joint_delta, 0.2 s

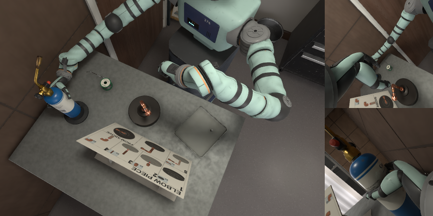R joints 61 35 -21 42 142 -37 12, 761 -219 179, 31 95 0, 95 -31 0, 70, tips 13 3 105, 18 89 104, 4 82 105. L joints 92 66 -42 100 151 -91 5, 443 104 363, 1 -17 -99, -8 98 -17, 30, tips 13 -10 105, 13 -68 105, 5 -36 62. Torso joints 233. Base. Camera 689 314 979, -23 -22 -95, -68 74 -1

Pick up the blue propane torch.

R500500500499500499500480t503541492i499474503m500482499 L500500500500500500500501t500500500i500500500m500499499
